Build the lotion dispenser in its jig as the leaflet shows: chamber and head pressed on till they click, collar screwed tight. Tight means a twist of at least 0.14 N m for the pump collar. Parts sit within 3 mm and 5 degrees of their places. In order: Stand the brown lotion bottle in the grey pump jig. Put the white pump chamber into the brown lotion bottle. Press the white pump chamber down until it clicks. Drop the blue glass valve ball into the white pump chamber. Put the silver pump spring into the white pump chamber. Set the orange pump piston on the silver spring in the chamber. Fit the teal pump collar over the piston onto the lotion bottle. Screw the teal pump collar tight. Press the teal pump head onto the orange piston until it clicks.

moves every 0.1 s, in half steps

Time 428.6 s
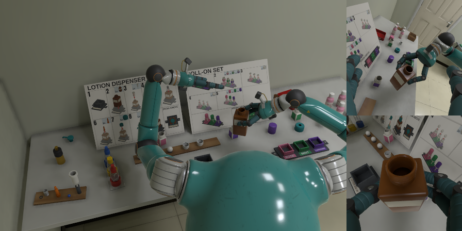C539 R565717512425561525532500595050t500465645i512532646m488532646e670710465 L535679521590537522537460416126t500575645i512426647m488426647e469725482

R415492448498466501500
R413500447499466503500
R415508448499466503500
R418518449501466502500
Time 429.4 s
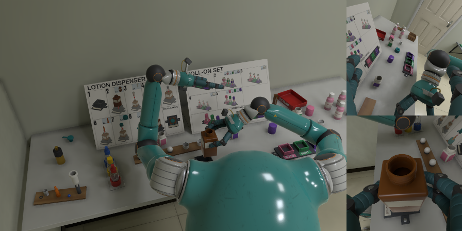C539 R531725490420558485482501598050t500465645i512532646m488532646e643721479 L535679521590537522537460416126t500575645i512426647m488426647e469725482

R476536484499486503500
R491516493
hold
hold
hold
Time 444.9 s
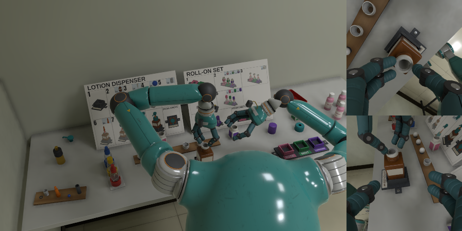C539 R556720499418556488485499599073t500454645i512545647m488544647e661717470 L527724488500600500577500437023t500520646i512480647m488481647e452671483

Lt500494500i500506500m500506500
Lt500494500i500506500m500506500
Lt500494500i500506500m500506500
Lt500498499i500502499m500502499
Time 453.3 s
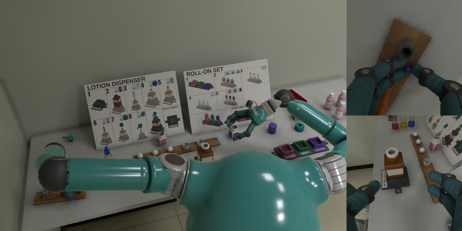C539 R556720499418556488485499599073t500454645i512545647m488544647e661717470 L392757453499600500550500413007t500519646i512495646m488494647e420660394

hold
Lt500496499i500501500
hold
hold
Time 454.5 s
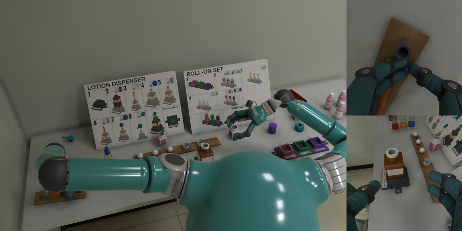C539 R556720499418556488485499599073t500454645i512545647m488544647e661717470 L392757452499600500550500413004t500516645i512496646m488494646e420660394

hold
L500470500
L500440500
L504422500m500504499
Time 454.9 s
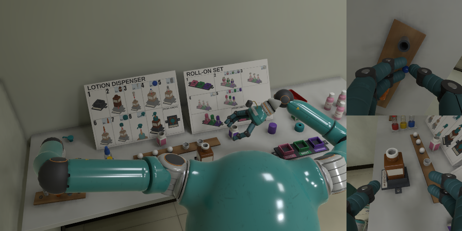C539 R556720499418556488485499599073t500454645i512545647m488544647e661717470 L392749452499600500550500413003t500515645i512496646m488494646e421658392

L510414501i500501499
L527410507e514490473
L547412512499500498500e513492476
L563416516e512490481
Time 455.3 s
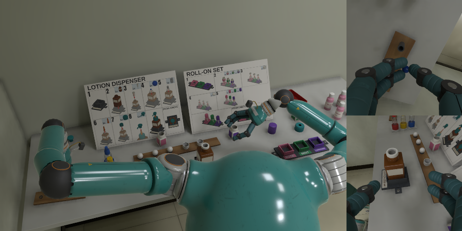C539 R556720499418556488485499599073t500454645i512545647m488544647e661717470 L400729454499600500550500413003t500515645i512497645m488495646e425656386

L574424519e509490488
L585440521e505492497
L594458525e500494504
L603476527e495498515
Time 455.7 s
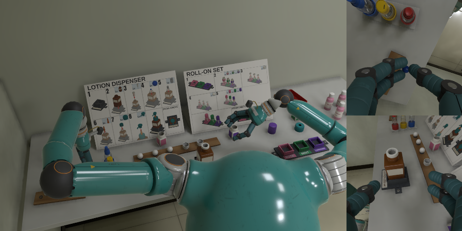C539 R556720499418556488485499599073t500454645i512545647m488544647e661717470 L419717460498600500550501414002t500515645i512497645m488495646e426654384

L605488528
L605496528498502497500
L605500528
L605502528e480508556
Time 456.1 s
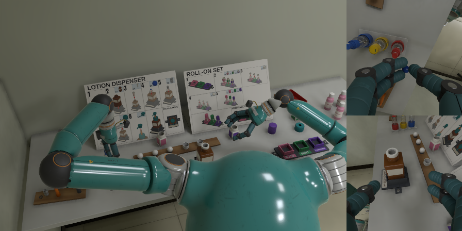C539 R556720499418557488485499599073t500454645i512545647m488544647e661717470 L442716466499600499549500413002t500515645i512497645m488495646e423653392

L607502527e477514570
L605500528
L605500528
L606502525499498498500
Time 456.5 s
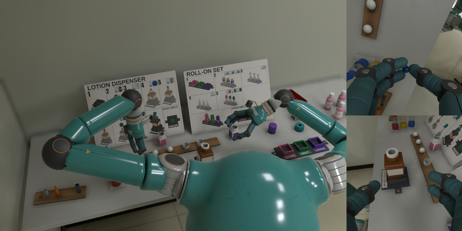C539 R556720499418557488485499599073t500454645i512545647m488544647e661717470 L462716471499600500549501413002t500515645i512497645m488495646e419656410

L605502528
L605500528499500498500
L605500528
L605500528499500498500e542532640
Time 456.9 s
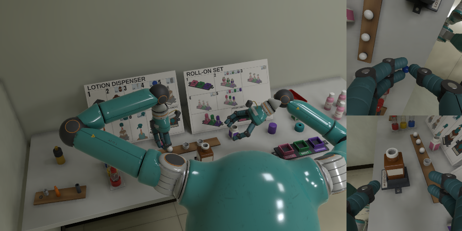C539 R556720499418557488485499599073t500454645i512545647m488544647e661717470 L488717478499600500550501413002t500515645i512497645m488495646e420665441

L604500526e561524634
L606500525e571518623
L607502527499500498500e583512611
L605502528
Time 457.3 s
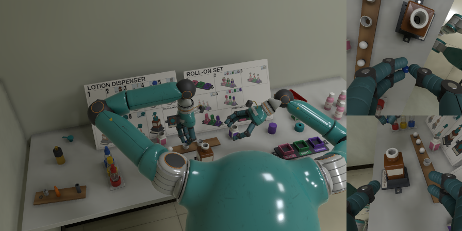C539 R556720499418557488485499599073t500454645i512545647m488544647e661717470 L511717484499600500550500413002t500515645i512497645m488495646e436669468

L601502526
L585506521
L563510516
L533506508
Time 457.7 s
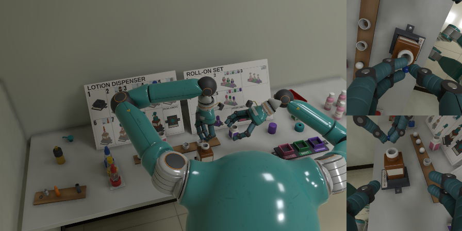C539 R556720499418557488485499599073t500454645i512545647m488544647e661717470 L527718489499600500550500413002t500515645i512497645m488495646e453670483

hold
L500500500
hold
L500504500
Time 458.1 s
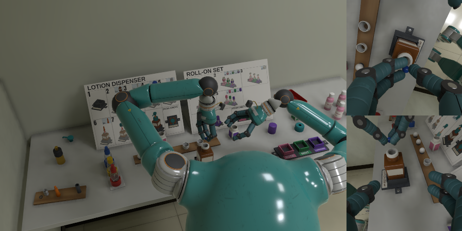C539 R556720499418556488485499599073t500454645i512545647m488544647e661717470 L528718489500600500550501413002t500515645i512497645m488495646e454671484

L501514497
L502526496m500505498
L501528497
L500522500
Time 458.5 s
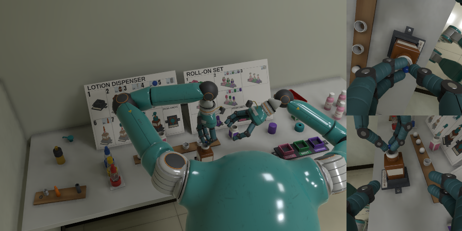C539 R556720499418556488485499599073t500454645i512545647m488544647e661717470 L528723488500600500549500413002t500515645i512497645m488495646e454673484

L500512500
hold
hold
Lt500498499m500503498
Lt500499500m500501500
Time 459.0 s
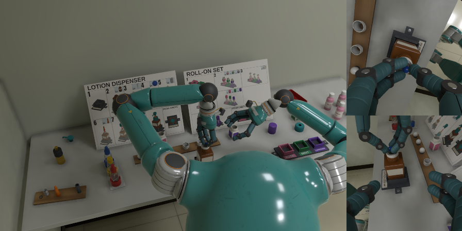C539 R556720499418556488485499599073t500454645i512545647m488544647e661717470 L528724488500600500549500413003t500515645i512497645m488495646e454674484

Lt500501500i500499500m500499500
Lt500502500i500497500m500498500
Lt500504500i500496500m500497500
Lt500503500
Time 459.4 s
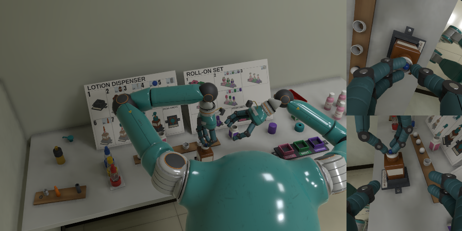C539 R556720499418556488485499599073t500454645i512545647m488544647e661717470 L528724488500600500549500413007t500518645i512495645m488493646e454674484

Lt500501500i500493501m500494500
Lt500498500i500493501m500493500
Lt500497500i500493501
Li500496501
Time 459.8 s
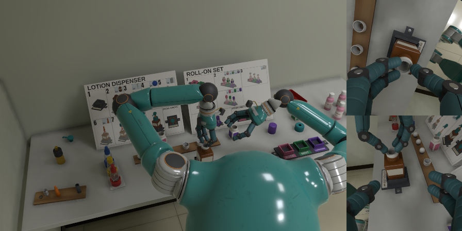C539 R556720499418556488485499599073t500454645i512545647m488544647e661717470 L528724488500600500549500413013t500517645i512487646m488486646e454674484

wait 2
Li500499500
L500490500t500506500i500493500m500493500
L500462500
L490444499
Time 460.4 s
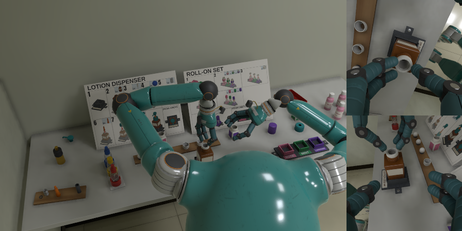C539 R556720499418556488485499599073t500454645i512545647m488544647e661717470 L528720488500600500550500413022t500520645i512481646m488481647e454672484

L460454491498498501500
L430474484
L407494481500498500500
L398504477
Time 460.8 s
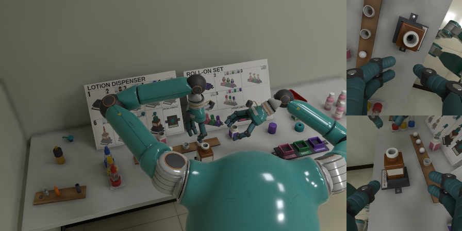C539 R556720499418556488485499599073t500454645i512545647m488544647e661717470 L515714486500600500551500414026t500522645i512479646m488478647e442669474

L395508476
L396508478500498500500
L394510479
L394508479501498502500
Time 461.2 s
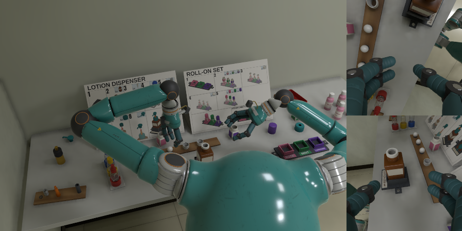C539 R556720499418556488485499599073t500454645i512545647m488544647e661717470 L492716481500600500552500414026t500522645i512479646m488478647e423667450

L394508479501498502500
L394508479
L394508479501498502500
L394506479e504466381
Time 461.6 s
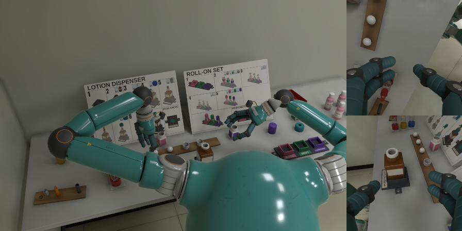C539 R556720499418556488485499599073t500454645i512545647m488544647e661717470 L468718476500600500553500415026t500522645i512479646m488478647e418658420

L393506480501498502500e512474395
L393508480e516478409
L393508477501498502500e518482424
L394508479
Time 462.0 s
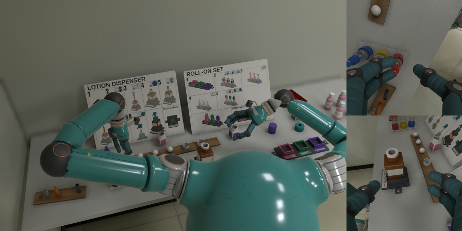C539 R556720499418556488485499599073t500454645i512545647m488544647e661717470 L448719471500600500554500416026t500522645i512479646m488478647e421653400

L394508479501498502500
L392508479
L392508479501498502500
L394508479e504504484
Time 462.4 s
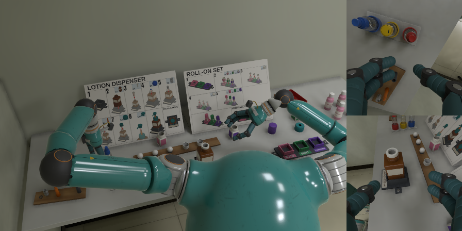C539 R556720499418556488485499599073t500454645i512545647m488544647e661717470 L422721466500600500556500417026t500522645i512479646m488478647e424651391

L394508479499498503500e500508493
L393508477e497506499
L393508477500498500500e496506505
L394510479501498502500e491508512
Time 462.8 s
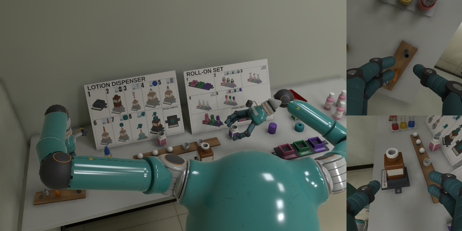C539 R556720499418556488485499599073t500454645i512545647m488544647e661717470 L402723461500600500556500417026t500522645i512479646m488478647e424653391

L396520478499498503500
L400528481501498502500
L405544482501498502500
L415552483499498503500
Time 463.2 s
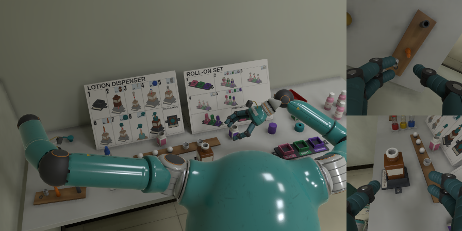C539 R556720499418556488485499599073t500454645i512545647m488544647e661717470 L377730456501600500558500418026t500522645i512479646m488478647e421656397

L437552489499498503500
L461542493
L482522497
L495506499
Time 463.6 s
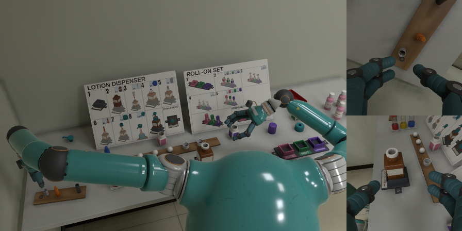C539 R556720499418556488485499599073t500454645i512545647m488544647e661717470 L367738454500600499558500419026t500522645i512479646m488478647e418659403

hold
hold
L504528502
L506556506502498499500
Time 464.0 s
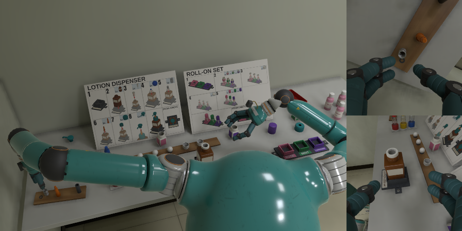C539 R556720499418556488485499599073t500454645i512545647m488544647e661717470 L368742454500600500559500419026t500522645i512479646m488478647e418659403

L503564505
L500556504
L500542500
L500528500
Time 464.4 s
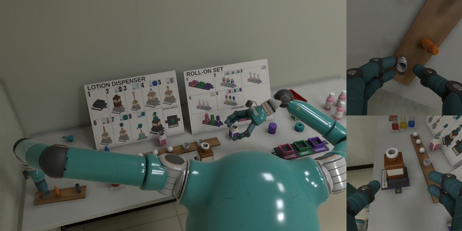C539 R556720499418556488485499599073t500454645i512545647m488544647e661717470 L368753455500600500559500419026t500522645i512479646m488478647e417661407

L500514500
hold
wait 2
L501500502t500496500i500504500m500505500
hold
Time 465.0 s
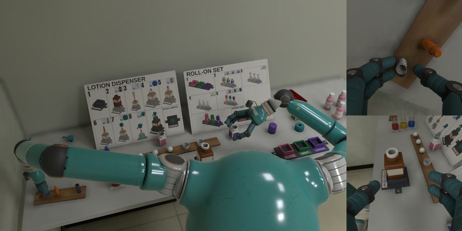C539 R556720499418556488485499599073t500454645i512545647m488544647e661717470 L368754455500600500559500419025t500522645i512479646m488479647e417662408

Lt500496500i500504500m500505500
Lt500496500i500504500m500505500
Lt500496500i500504500m500505500
Lt500496500i500504500m500505500
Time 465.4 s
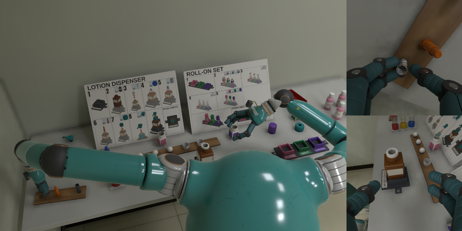C539 R556720499418556488485499599073t500454645i512545647m488544647e661717470 L368755455500600500559500419014t500516645i512484646m488485647e417662408

Lt500496500i500504500m500505500
Lt500496500i500504500m500505500
Lt500501500i500501500m500501500
Lt500497499i500502499m500502499
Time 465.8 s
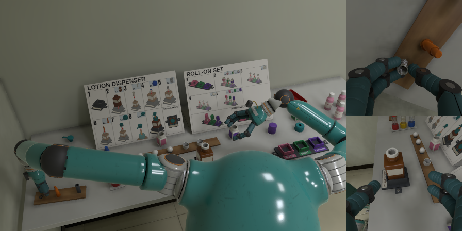C539 R556720499418556488485499599073t500454645i512545647m488544647e661717470 L368754455500600500559500419009t500514646i512487647m488489647e417662408

Lt500495498i500503499m500504498
hold
Lt500494498i500504499
Lm500504498
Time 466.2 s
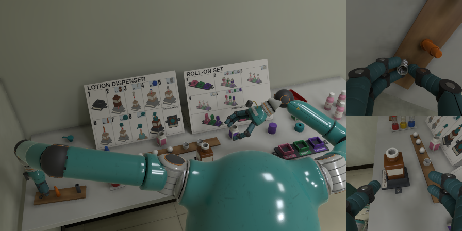C539 R556720499418556488485499599073t500454645i512545647m488544647e661717470 L368755455500600500559500419008t500513645i512487647m488489647e417662408

hold
hold
L504470502
L513438502
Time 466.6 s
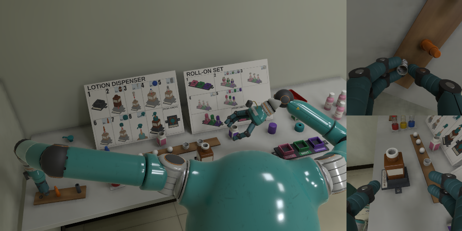C539 R556720499418557488485499599073t500454645i512545647m488544647e661717470 L368752455500600500559500419008t500513645i512488647m488489646e417661407

L534418503e513482452
L555412509e516480449
L564412513
L565414512499502498500
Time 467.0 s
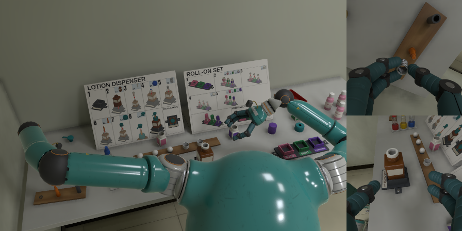C539 R556720499418556488485499599073t500454645i512545647m488544647e661717470 L378733457499600501559501419008t500513645i512488647m488489646e420656397

L574424514
L584432515
L592448517
L600464519e509494483
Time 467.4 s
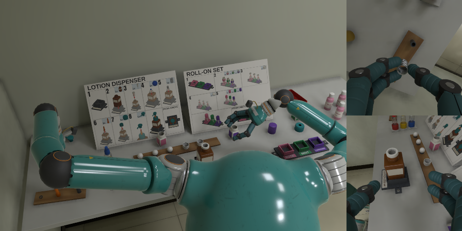C539 R556720499418556488485499599073t500454645i512545647m488544647e661717470 L393720460499600500559501419008t500513645i512488647m488489646e424652391

L606480521e504500491
L606492521e502498499
L607498523e499498510
L608500521498500497500e494500517
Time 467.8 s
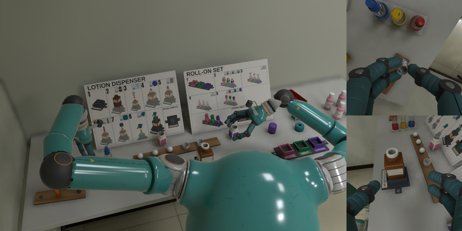C539 R556720499418556488485499599073t500454645i512545647m488544647e661717470 L419716465499600501559501419008t500513645i512488647m488489646e425651390

L608502521e490502527
L607502523e487504536
L608502521e484508544
L608500521e483512557
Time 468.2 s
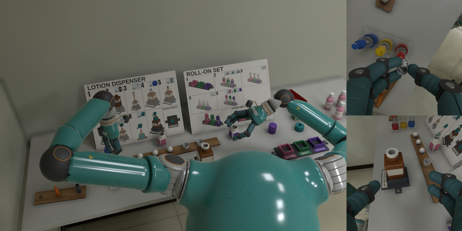C539 R556720499418557488485499599073t500454645i512545647m488544647e661717470 L443716470499600500559501419008t500513645i512488647m488489646e422652398

L607500520e480516572
L606500521499500498500e481522588
L606502521
L607502520
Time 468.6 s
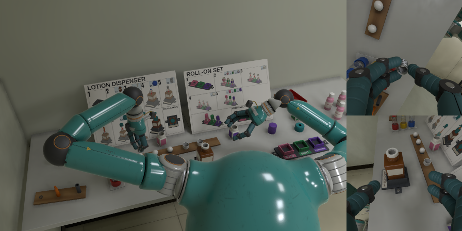C539 R556720499418557488485499599073t500454645i512545647m488544647e661717470 L466716475499600500558501419008t500513645i512488647m488489646e418657417

L608500521499500498500
L607500523
L606500521498498497500e538540638
L607500520e556530632
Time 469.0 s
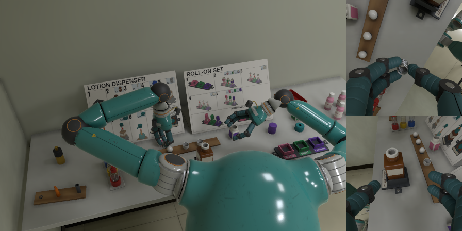C539 R556720499418557488485499599073t500454645i512545647m488544647e661717470 L489716480500600500559500419008t500513645i512488647m488489646e422667447

L608500521e571524627
L608502521
L606502521498500501500
L603502520
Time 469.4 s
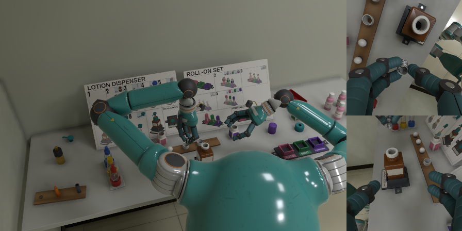C539 R556720499418557488485499599073t500454645i512545647m488544647e661717470 L510716484500600500559500419008t500513645i512488647m488489646e440671473

L586506516
L565510512
L534506506i500505498m500503499
L510502501
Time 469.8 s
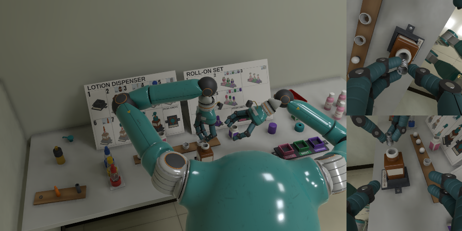C539 R556720499418557488485499599073t500454645i512545647m488544647e661717470 L527717487499600500559501419008t500513645i512488647m488489646e454673484

L500500500501500497500
hold
L498502501
L500512500
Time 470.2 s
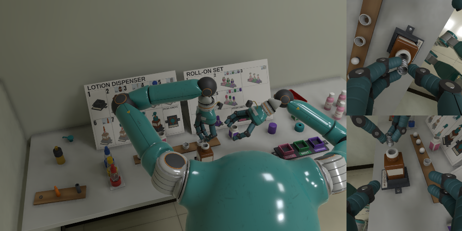C539 R556720499418556488485499599073t500454645i512545647m488544647e661717470 L527717488500600500559500419008t500513645i512488646m488489646e453673484

L501524502
L501524502
L500520500
L499518498
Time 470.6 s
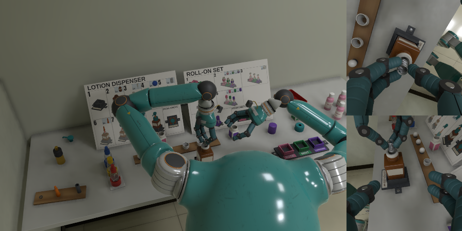C539 R556720499418556488485499599073t500454645i512545647m488544647e661717470 L527722488500600500559500419008t500513645i512488646m488489646e453676484

L500518500
hold
L500504500
hold
hold
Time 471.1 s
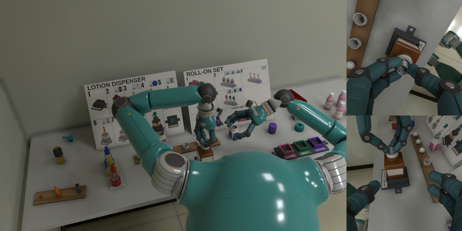C539 R556720499418556488485499599073t500454645i512545647m488544647e661717470 L527725488500600500559500419008t500513645i512488646m488489646e453677484

Lt500496499i500503499m500503500
Lt500499500i500501500m500501500
Lt500501500i500499500m500499500
Lt500502500i500498500m500498500
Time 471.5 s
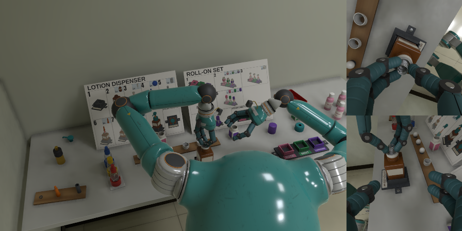C539 R556720499418556488485499599073t500454645i512545647m488544647e661717470 L527725488500600500559500419009t500514646i512488647m488488647e453677484

Lt500503500i500497500m500496500
Lt500504500i500495500m500495500
Lt500504500m500495500
hold
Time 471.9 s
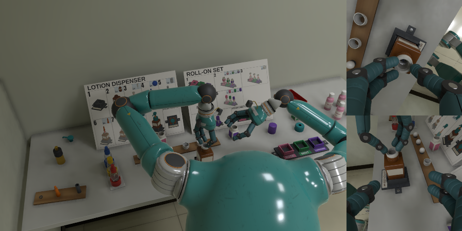C539 R556720499418556488485499599073t500454645i512545647m488544647e661717470 L527725488500600500559500419018t500518646i512483647m488483647e452677484

hold
hold
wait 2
L500470500t500502500i500498500m500498500
L495442499
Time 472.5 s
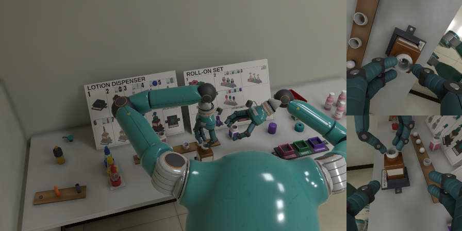C539 R556720499418556488485499599073t500454645i512545647m488544647e661717470 L527722488500600500559500419021t500520646i512482647m488481647e453676484

L463446492i500498500
L427470483
L405490478
L400502476
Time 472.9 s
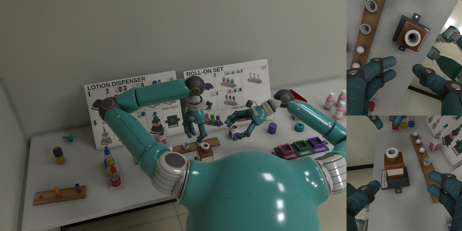C539 R556720499418556488485499599073t500454645i512545647m488544647e661717470 L514715485501600500559500419024t500521646i512480647m488480647e440671474

L399508479e412486399
L399510479
L398508477501500502500
L398508477
